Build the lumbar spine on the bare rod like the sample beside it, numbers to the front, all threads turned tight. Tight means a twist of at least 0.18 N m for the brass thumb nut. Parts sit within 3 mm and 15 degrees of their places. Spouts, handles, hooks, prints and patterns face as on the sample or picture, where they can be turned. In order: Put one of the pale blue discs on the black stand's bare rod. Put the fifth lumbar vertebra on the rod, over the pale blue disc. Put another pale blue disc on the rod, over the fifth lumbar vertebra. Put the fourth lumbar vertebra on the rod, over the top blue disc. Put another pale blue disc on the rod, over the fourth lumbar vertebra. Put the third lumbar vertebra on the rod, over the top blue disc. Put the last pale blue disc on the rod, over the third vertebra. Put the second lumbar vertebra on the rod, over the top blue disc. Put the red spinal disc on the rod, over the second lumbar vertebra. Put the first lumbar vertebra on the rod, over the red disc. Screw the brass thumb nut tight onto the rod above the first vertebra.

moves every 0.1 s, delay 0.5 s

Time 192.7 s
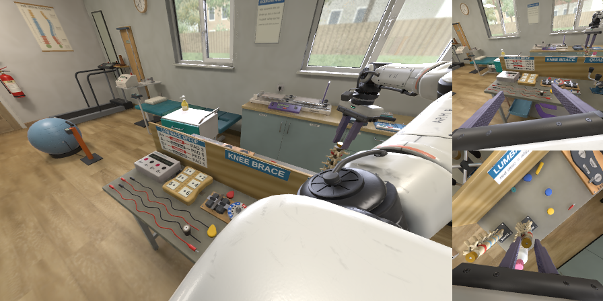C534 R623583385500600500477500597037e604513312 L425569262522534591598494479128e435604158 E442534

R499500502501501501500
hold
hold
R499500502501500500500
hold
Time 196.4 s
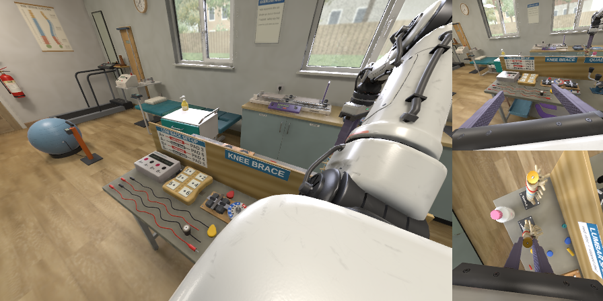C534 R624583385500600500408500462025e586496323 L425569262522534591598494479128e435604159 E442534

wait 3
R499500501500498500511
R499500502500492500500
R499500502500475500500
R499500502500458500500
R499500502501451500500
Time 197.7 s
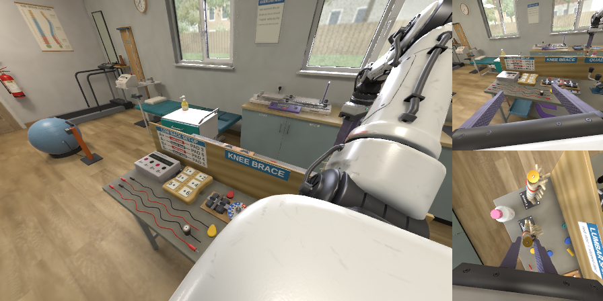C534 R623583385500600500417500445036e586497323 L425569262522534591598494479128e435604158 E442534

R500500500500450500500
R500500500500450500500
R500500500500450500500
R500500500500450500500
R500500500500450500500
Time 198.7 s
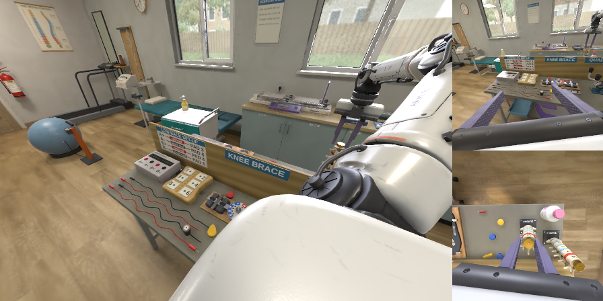C534 R623583385500600500582500442036e597503316 L425569262522534591598494479128e435604158 E442534

R500500500500450500500
R500500500500450500500
R500500500500450500500
R500500500499450500500
R499500500499449500500
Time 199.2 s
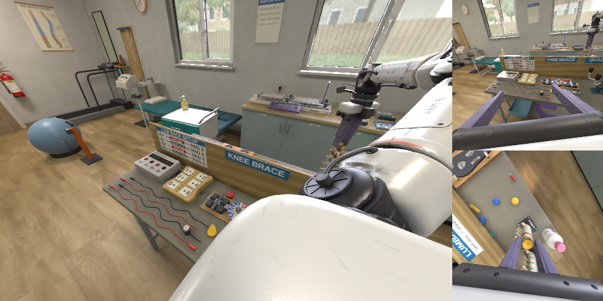C534 R623583385500600500594500535036e601508314 L425569262522534591598494479128e435604158 E442534

R500500500500449500500
R500500500500450500500
R500500500500455500481
R500500500500476500500
R500500500500498500500
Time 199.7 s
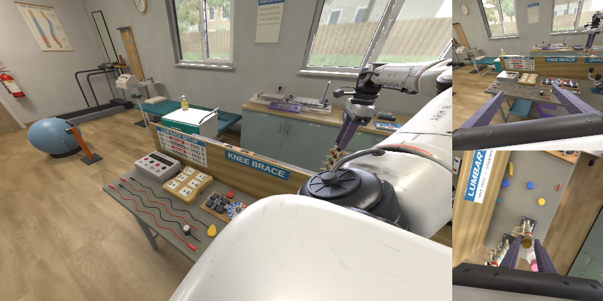C534 R623583385500600500524500597036e604512313 L425569262522534591598494479128e435604158 E442534

R499499501500505500500
hold
hold
hold
hold
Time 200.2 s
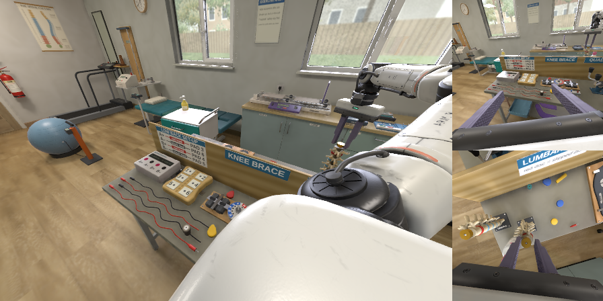C535 R624583385500600500447501585029e605515312 L425569262522535591598494479128e435604158 E442534

R498500502501521501500
R498500502501541500500
R498500502501549500500
R498500503501551501500e498496502
R498500503501551501500
R498500503501551500500
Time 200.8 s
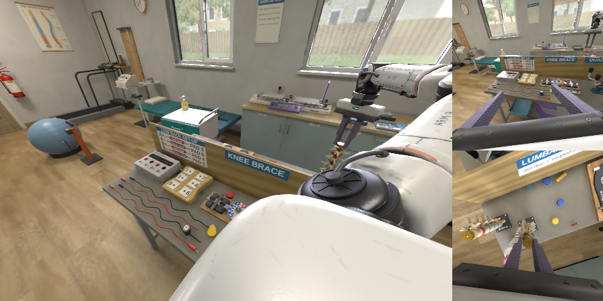C534 R624583385500600499454501589025e605515312 L425569262522534591598494479128e435604159 E442534

R498500503501552500500
R498500503501552500500
R498500503501551500500
R498500503501551500500
R498500503501552500500
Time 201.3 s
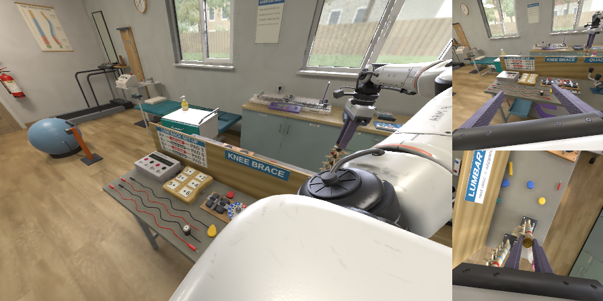C534 R624584385500600499544501590025e603512313 L425569262522534591598494479128e435604159 E442534

R498500503501552500500
R499500503501551499500e495494502
R499500503501551499500
R499500503501552500500
R499500503501552500500
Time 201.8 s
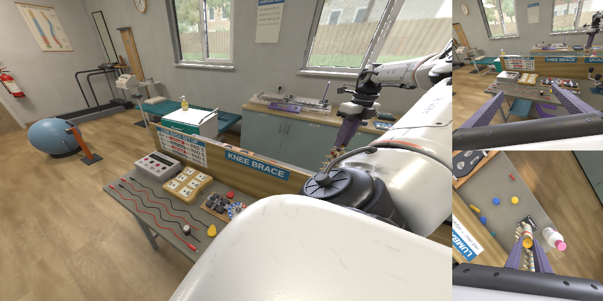C534 R624584384500600499599500515025e601508314 L425569262522534591598494479128e435604158 E442534

R499500503500551499500
R499500503500551499500
R499500503501552500500
R499500503501552500500
R499500503500552500500
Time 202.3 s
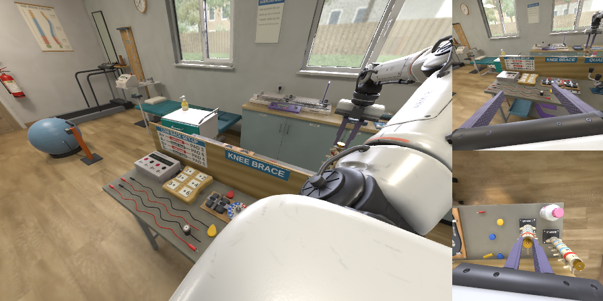C534 R624583385500600500568500427025e597504316 L425569262522534591598494479128e435604159 E442534

R499500503500552500500
R499500502500551500500
R499500502500551500500
R499500502500552500500
R499500502500548500500
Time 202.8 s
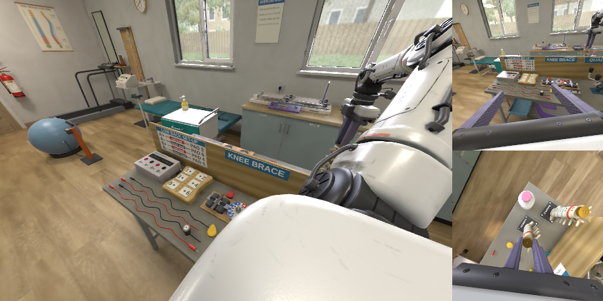C534 R624583385500600500478500402025e592499319 L425569262522534591598494479128e435604159 E442534

R499500502500530500500
R499500502500511500500
hold
hold
R499500502500499500511
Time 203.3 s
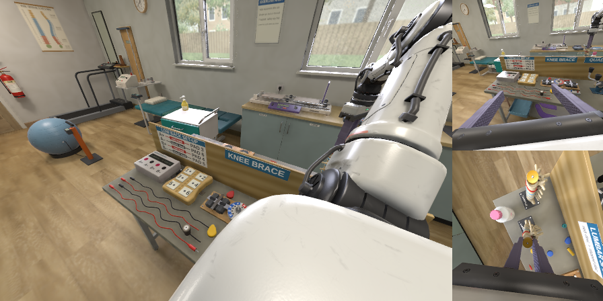C534 R624583385500600500407500462025e586496323 L425569262522534591598494479128e435604159 E442534

R499500502500493500500
R499500502501475500500
R499500502501458500500
R499500502501451500500e514504491
R500499501500450500500
R500499500500450500500
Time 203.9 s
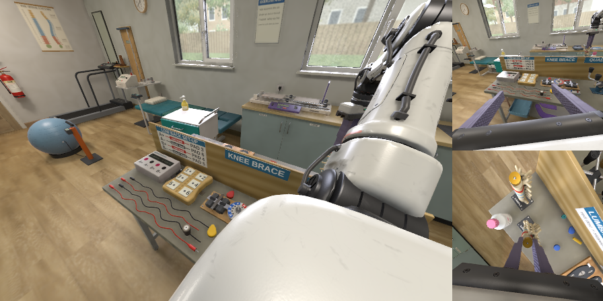C534 R624583385500600499403500477025e584496325 L425569262522534591598494479128e435604159 E442534

R500500500500450500500
R500500500500450500500
R500500500500450500500
R500500500500450500500
R500500500500450500500
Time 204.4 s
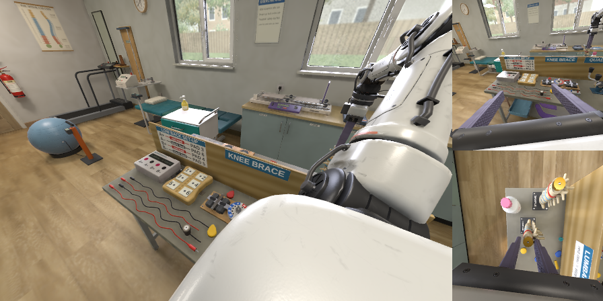C534 R623583385500600500444500417036e589498321 L425569262522534591598494479128e435604158 E442534

R500500500500450500500
R500500501500450500500
R500500500500450500500
R500501500500450500500
R500500500500450500500
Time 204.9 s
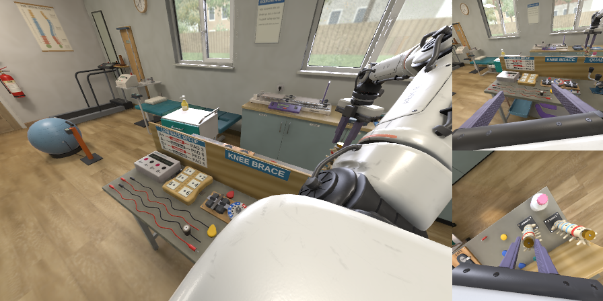C534 R623583385500600500536500407036e594501317 L425569262522534591598494479128e435604158 E442534

R499500500500450500500
R499500500500450501500
R500500500500450500500
R500500500500450500500e507511497
R500500500500450500500
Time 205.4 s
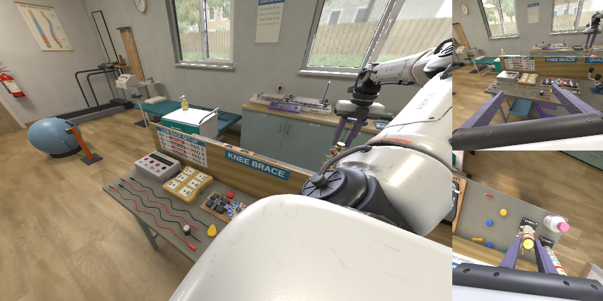C535 R624583385500600500597500477036e599505315 L425569262522534591598494479128e435604158 E442534

R500501500500450500500
R500500500500449500500
R500500500500449500500
R500500500500450500500
R500500500499450500500
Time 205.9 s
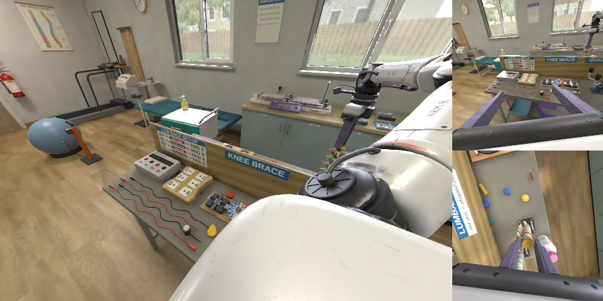C534 R623583385500600500574500567036e602510313 L425569262522534591598494479128e435604158 E442534

R500500500500454500481
hold
R500500500500499500500
R500500500500505499500
hold
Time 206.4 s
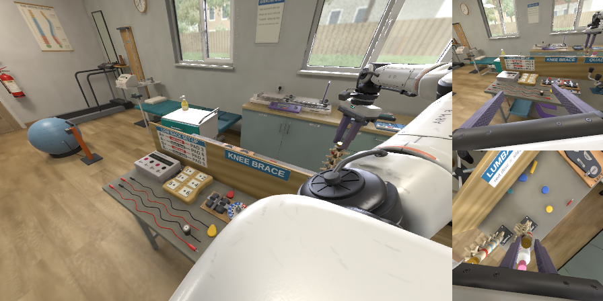C534 R623583385500600500486500599036e605514312 L425569262522534591598494479128e435603158 E442534

hold
hold
hold
R498500503500521500500
R498500503500541500500
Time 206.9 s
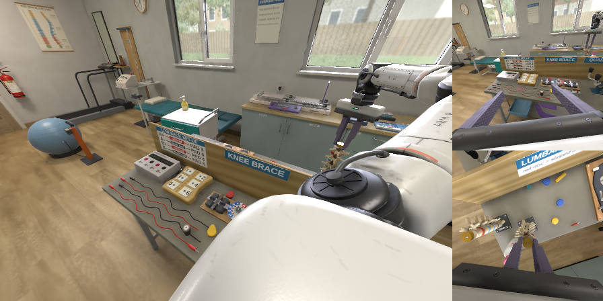C534 R624583385500600500451501587026e605515312 L425569262522534591598494479128e435604159 E442534

R498500503500549500500
R498500503500551500500
R498500503501551500500
R498500503501551500500e498495501
R498500503501551500500
R498500503501551500500
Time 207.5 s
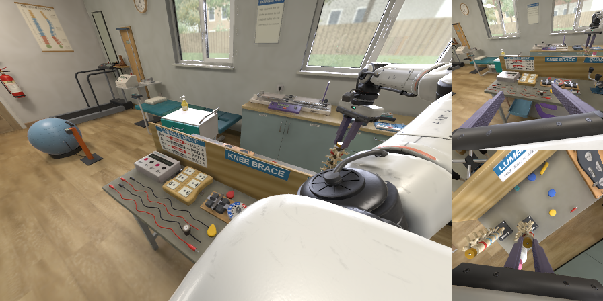C534 R624583385500600499489501599025e605514313 L425569262522534591598494479128e435604159 E442534

R498500503501551500500
R498500503501551500500
R498500503501552500500
R498500503501552500500
R498500503500551500500
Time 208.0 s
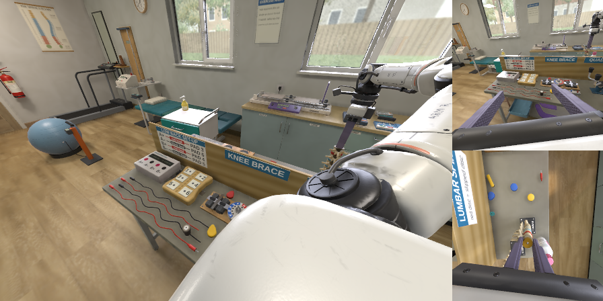C534 R624584385500600499575500566025e603511313 L425569262522534591598494479128e435604159 E442534

R499500503500551500500
R499500503501551499500
R499500503501551499500
R499500503500551499500
R499500503500552500500
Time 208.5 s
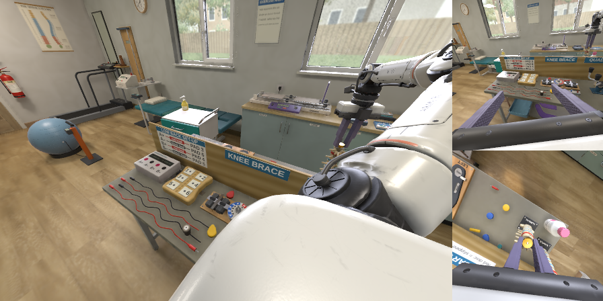C534 R624584385500600500597500475025e600506315 L425569262522534591598494479128e435604159 E442534

R499500503500552500500e492495504
R499500503500551500500
R499500503500551500500
R499500503500552500500
R499500503500552500500
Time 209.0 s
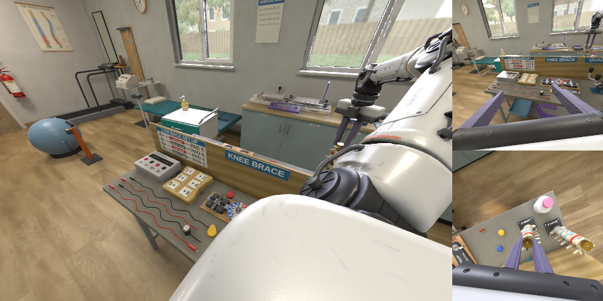C534 R624584385500600500535500406025e595502317 L425569262522534591598494479128e435604159 E442534

R499500502500551500500
R499500502500551500500
R499500502500548500500
R499500503500530500500
R499500503500511500500
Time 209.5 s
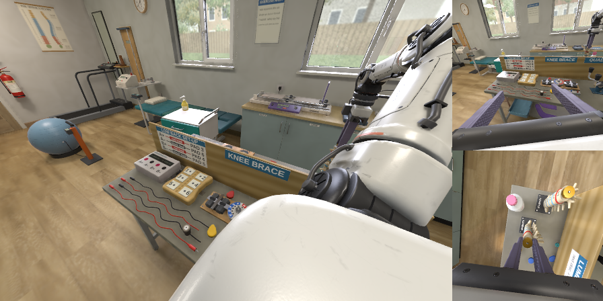C534 R624584385500600500443500418025e590498320 L425569262522534591598494479128e435604159 E442534

hold
hold
R500500500500500500500
hold
hold
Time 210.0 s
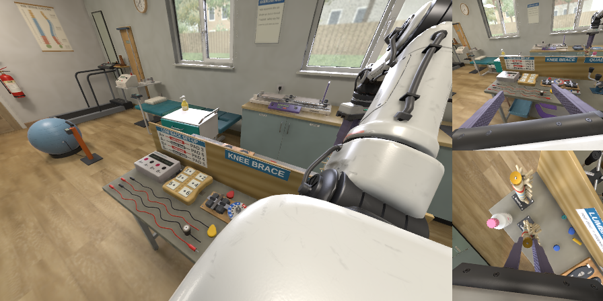C534 R624584385500600500403500478025e584496324 L425569262522534591598494479128e435604159 E442534

hold
R499500502500498500511
R499500502500492500500
R499500503501475500500
R499500502501459500500
R500500500500452500500
R500499500500450500500
R500500500500449500500
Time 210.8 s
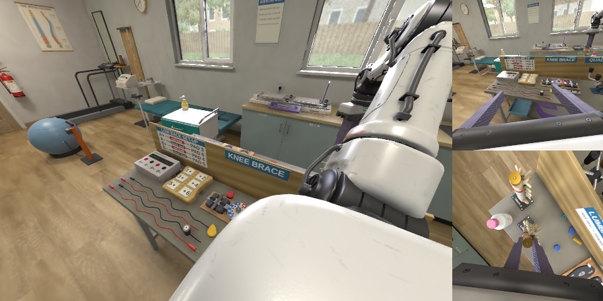C534 R624584385500600499403500477025e584496324 L425569262522534591598494479128e435604158 E442534

R500500500500449500500
R500500500500450500500
R500500500500450500500
R500500500500450500500
R500500500500450500500
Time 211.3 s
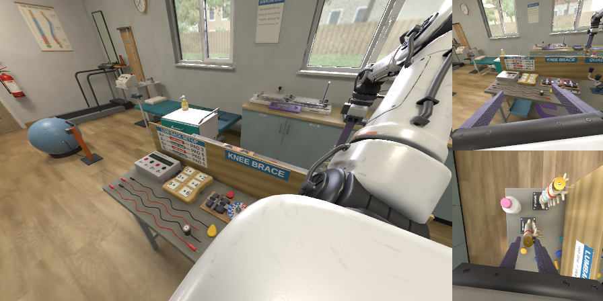C534 R623584385500600500444500417036e589498321 L425569262522534591598494479128e435604158 E442534

R500500500500450500500
R500500500500450500500
R500500500500450500500
R500501500500449500500
R499500500500449500500e509510495
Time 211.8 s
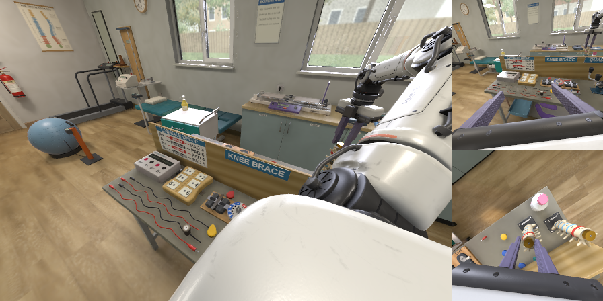C534 R623584385500600500537500407036e594501317 L425569262522534591598494479128e435604158 E442534

R499500500500450500500
R500500500500450500500
R500500500500450500500
R500500500500450501500
R500500500500450500500
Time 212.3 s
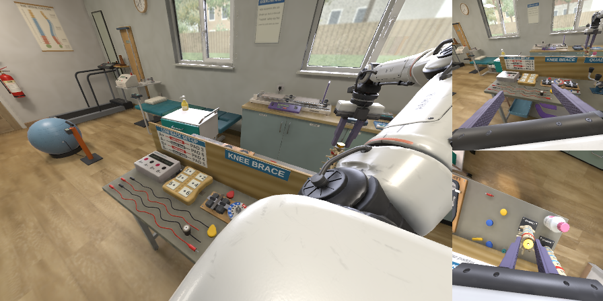C534 R624584385500600500598500478036e599505315 L425569262522534591598494479128e435604158 E442534

R500500500500450500500
R500500500500449500500
R500500500500449500500
R500500500500450500500
R500500500500450500500
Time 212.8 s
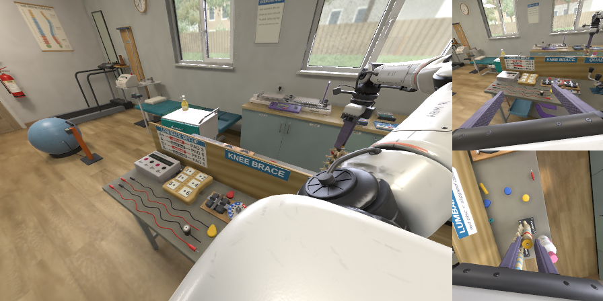C534 R623583385500600500573500568036e603510313 L425569262522534591598494479128e435604158 E442534

R500500500500454500480
hold
R500500500500499500500
hold
R498500503501502500500
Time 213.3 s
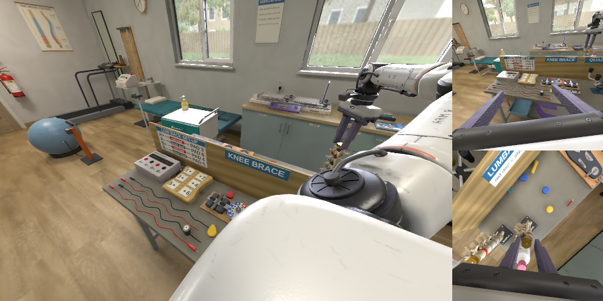C534 R623584385500600500485500599036e605514312 L425569262522534591598494479128e435604158 E442534

R499500502500501500500
hold
hold
hold
R498500503500521500500
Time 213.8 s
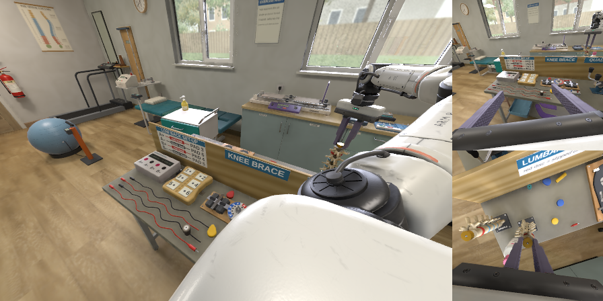C534 R624584385500600500450500587025e605515312 L425569262522534591598494479128e435604159 E442534

R498500503500541500500
R498500503500548500500e497496501
R498500503500550500500
R498500503500551500500
R498500503501552500500
R498500503501552500500
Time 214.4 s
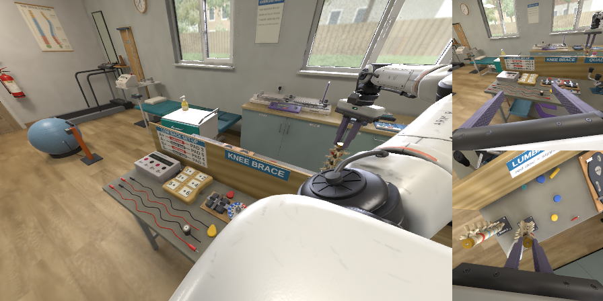C534 R624584385500600500470500595025e605515313 L425569262522534591598494479128e435604159 E442534

R498500503501551500500
R498500503501551500500
R498500503501551500500
R498500503501551500500
R498500503501551500500
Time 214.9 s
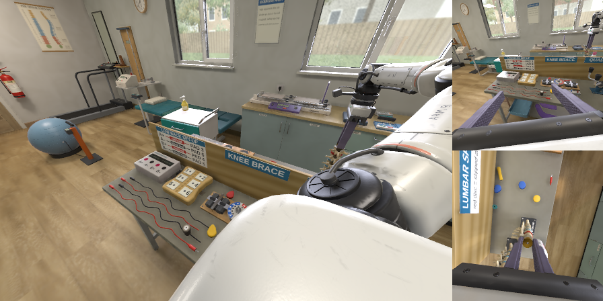C534 R624584385500600499561501580025e603511313 L425569262522534591598494479128e435604159 E442534

R498500503500551500500e494494503
R499500503500552499500
R499500503500552499500
R499500503501551499500
R499500503501551499500
